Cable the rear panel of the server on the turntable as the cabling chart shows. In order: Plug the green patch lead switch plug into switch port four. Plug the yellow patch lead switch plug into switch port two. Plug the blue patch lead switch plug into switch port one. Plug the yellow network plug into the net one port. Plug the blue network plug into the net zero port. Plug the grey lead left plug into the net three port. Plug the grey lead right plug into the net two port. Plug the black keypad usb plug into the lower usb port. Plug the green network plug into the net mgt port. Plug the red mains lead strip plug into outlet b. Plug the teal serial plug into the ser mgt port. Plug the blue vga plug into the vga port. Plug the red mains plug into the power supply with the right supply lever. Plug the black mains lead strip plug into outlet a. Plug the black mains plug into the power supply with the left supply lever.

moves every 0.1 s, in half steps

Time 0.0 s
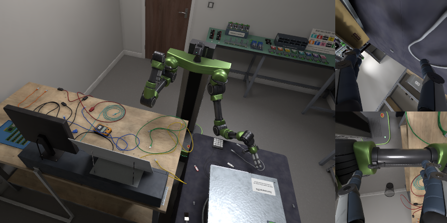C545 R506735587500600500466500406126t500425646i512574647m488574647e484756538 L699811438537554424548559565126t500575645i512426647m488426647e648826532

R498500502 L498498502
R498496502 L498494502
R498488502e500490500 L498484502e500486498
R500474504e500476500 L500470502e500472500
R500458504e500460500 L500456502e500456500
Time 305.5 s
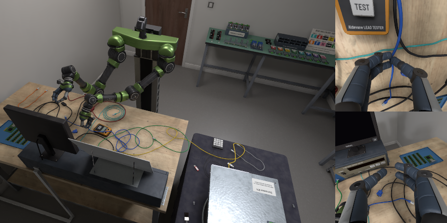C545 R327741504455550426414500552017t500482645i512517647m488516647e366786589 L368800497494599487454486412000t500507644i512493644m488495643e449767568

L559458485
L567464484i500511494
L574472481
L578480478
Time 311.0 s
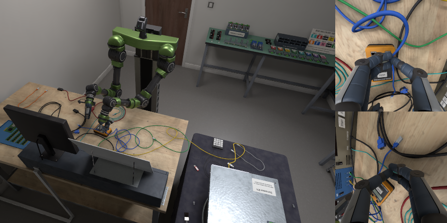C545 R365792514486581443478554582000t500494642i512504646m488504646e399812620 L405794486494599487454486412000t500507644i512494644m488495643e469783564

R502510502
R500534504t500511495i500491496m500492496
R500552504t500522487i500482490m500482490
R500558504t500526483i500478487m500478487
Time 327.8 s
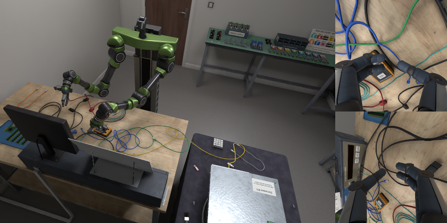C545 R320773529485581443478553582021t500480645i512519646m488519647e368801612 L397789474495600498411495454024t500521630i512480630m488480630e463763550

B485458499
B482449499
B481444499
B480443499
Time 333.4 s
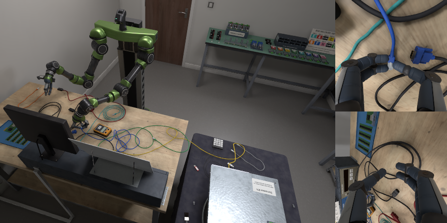C545 R276773557485581443479554582018t500482645i512518646m488517646e326801640 L354809501496600497413495451006t500511627i512487630m488488630e423770580

R514496496500498502500t500504499i500497500m500496499 L502406502494506499500
R527492493500494504500t500513495i500490497m500489497 L502394504485514496500
R543488487503486510500t500499501i500500501m500500501 L503404506469528490500t500490495i500511494m500510494
R554486481504476516500t500494503i500504502m500505502 L503420508452542484500
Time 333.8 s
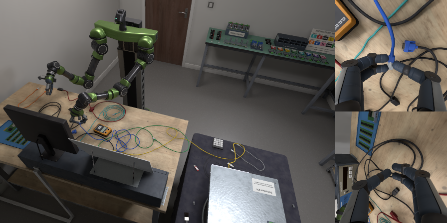C545 R280773556485581443474552581003t500490642i512511645m488510645e327801639 L354794501498599488409493459006t500511627i512487630m488488630e422768579

R568484476504470520500 L507436509441552477500
R577482472504466520500 L511444507432556474500
R587480467502462520500 L515446504430556472500
R590478465502458520500 L520448502428554473500
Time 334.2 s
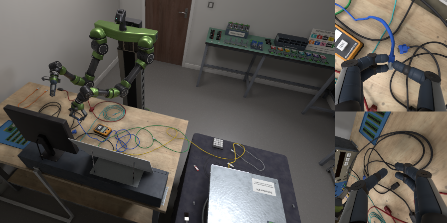C545 R292770551487581442454546575015t500483645i512516647m488516646e329800636 L356785501502588453401497490006t500511628i512487630m488488630e422776586

R598478462500456520500 L524448499428552471500
R602476459498452518500 L530450496426548471500
R607476456496448519500 L537450493426546469500
R611474456494446517500 L545452490423542467500
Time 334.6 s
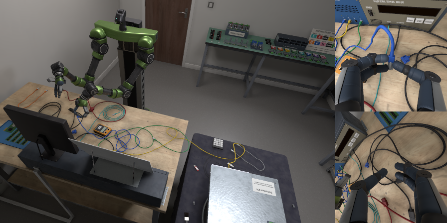C545 R308767544494579439431541560015t500483645i512516647m488516646e331799630 L360777499497563422402514515006t500511628i512487630m488488630e426786593

R617472453492442517500 L553456487423540465500
R625470450490438517500 L559460485421536463500
R631470448486434518500 L568464483421532461500
R637470447482432518500 L575468485420530459500
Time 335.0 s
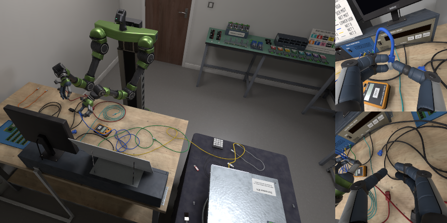C545 R327762536507576435412535531016t500483645i512516647m488516646e334796623 L369770496489527404412541522006t500511628i512487630m488488630e435795600

R642470446476428517500 L585472485420526459500t500491495i500511493
R648468445472426518500 L593476488420522457500
R655468447464424515500 L602478493420518457500
R661468448457424513500 L607478501422516455500
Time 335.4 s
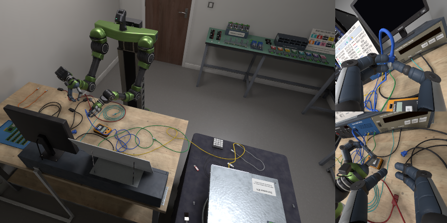C545 R351758527528567431405528489016t500483645i512516647m488516646e339792615 L383766494479489403426567509006t500511628i512487630m488488630e447804607

R664472454451424512500 L610476511422512455500
R664472458445428511500 L611474519422508455500
R661478464440430507500 L608470529424502457500
R653484467438436506500 L601470534428500458500
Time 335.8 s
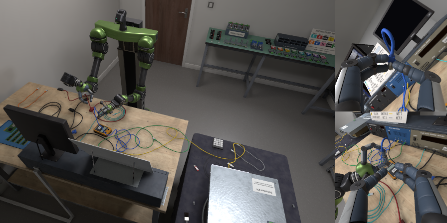C545 R377753520552548430416512447016t500483645i512516647m488516646e347790609 L400761496468458415444581481006t500511628i512487630m488488630e458809616

R635496465450452502500 L581474532443498467500
R614506460466468500500 L556478527463498478500
R585514457 L532486516480498488500
R562516460 L513492510
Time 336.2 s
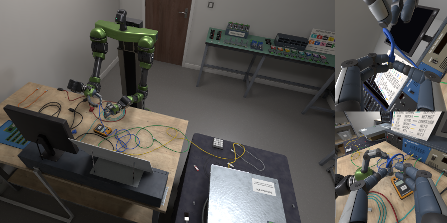C545 R395754514564536432427501431016t500483645i512516647m488516646e355789606 L409758500462446425455582464006t500511628i512487630m488488630e464812622

R535514472496498500500 Lt500492496
R518506486
hold
Rt500499501
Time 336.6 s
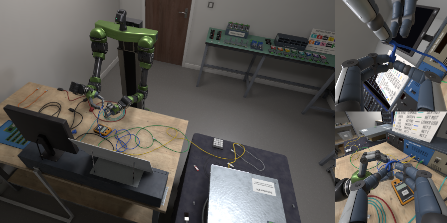C545 R398755511565535432428500431015t500483645i512516647m488516646e357788605 L409758501462445425456582463006t500512628i512488630m488488630e464812622

hold
Rt500499500
Rt500499500
hold
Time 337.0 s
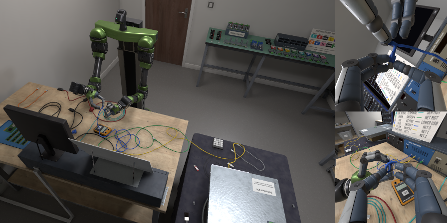C545 R398755511565535432428500431017t500482645i512516647m488516646e357788605 L409758501462445425456582463006t500512628i512488630m488488630e464812622

hold
B500502500
Rt500501500 B500506500
B500511500
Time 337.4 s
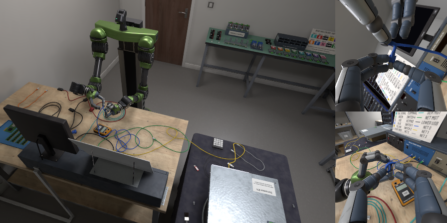C545 R399755511565534432428500431017t500482645i512516647m488516646e358788605 L410758500462445425456582463006t500512628i512488630m488488630e465812622

B500516500
B499521500
B499526499
B500530499
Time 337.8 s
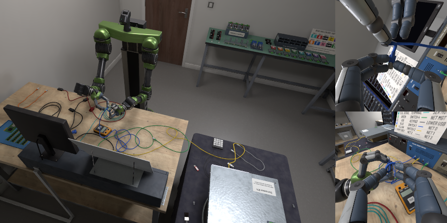C545 R409755509565535432428500431016t500482645i512516647m488516646e366788603 L419757498462445425456581463006t500512628i512488630m488488630e473812620

B500533500
B499537500
L502498502 B499542500
B499546500
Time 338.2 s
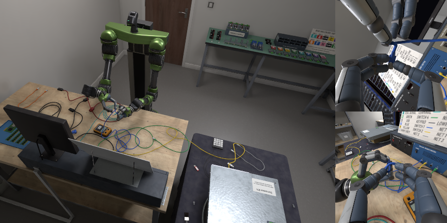C545 R422755505565535432427500431016t500482645i512516647m488516646e382788599 L433757495462445425456582463006t500512628i512488630m488488630e488812616

B499549500
Rt500501501 B499553500
B499556500
B499559500
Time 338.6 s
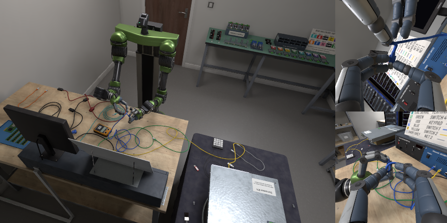C545 R447755499564535432427500431016t500483646i512516647m488516646e403788594 L458758489462445425455582463006t500512628i512488630m488488630e510812611

Rt500501500 B499562499
B499565499
Rt500501499 B499567500
B499569500
